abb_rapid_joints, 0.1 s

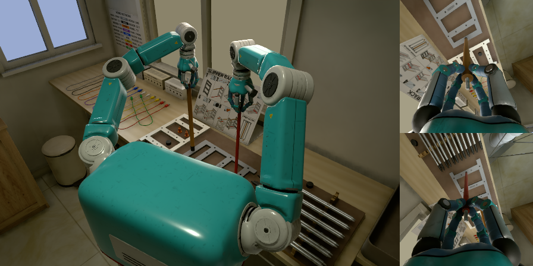R joints 144 23 -126 66 -20 82 130, 457 -17 394, 0 0 -100, -7 100 0, 7, tips 0 -11 123, 10 0 123, 0 10 122, -10 0 123. L joints 109 50 -76 63 -73 108 -142, 539 243 393, 0 1 -100, -100 0 0, 14, tips 0 15 123, 13 0 122, 0 -12 123, -14 0 123. Torso joints 442. Base. Camera -363 -321 946, 69 40 -61, 48 -88 -3
T_ROB_R: MoveAbsJ [144.1,23.3,-126.0,66.1,-20.4,81.6,130.0], vmax, fine, tool0;
T_ROB_R: g_MoveTo 7.0;
T_ROB_R: Set_thumb [0.0,-10.8,122.6];
T_ROB_R: Set_index [9.9,0.0,122.7];
T_ROB_R: Set_middle [0.0,9.6,122.2];
T_ROB_R: Set_ring [-10.4,0.0,123.4];
T_ROB_L: MoveAbsJ [108.7,50.4,-76.0,62.9,-72.6,107.8,-141.7], vmax, fine, tool0;
T_ROB_L: g_MoveTo 13.9;
T_ROB_L: Set_thumb [0.0,15.1,122.8];
T_ROB_L: Set_index [13.0,0.0,122.1];
T_ROB_L: Set_middle [0.0,-12.2,122.6];
T_ROB_L: Set_ring [-14.4,0.0,122.5];
Set_torso [442.2];
Set_base [0.0,0.0,0.0];

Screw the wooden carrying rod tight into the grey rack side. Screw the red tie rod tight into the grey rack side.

T_ROB_R: MoveAbsJ [143.7,23.4,-125.4,65.7,-21.0,82.0,127.7], vmax, fine, tool0;
T_ROB_R: g_MoveTo 0.0;
T_ROB_R: Set_thumb [0.0,-11.8,122.6];
T_ROB_R: Set_index [10.9,0.0,122.7];
T_ROB_R: Set_middle [0.0,10.6,122.2];
T_ROB_R: Set_ring [-11.4,0.0,123.4];
T_ROB_L: MoveAbsJ [109.0,50.1,-76.2,62.7,-72.3,107.9,-139.5], vmax, fine, tool0;
T_ROB_L: g_MoveTo 1.0;
T_ROB_L: Set_thumb [0.0,16.1,122.8];
T_ROB_L: Set_index [14.0,0.0,122.1];
T_ROB_L: Set_middle [0.0,-13.2,122.6];
T_ROB_L: Set_ring [-15.4,0.0,122.6];
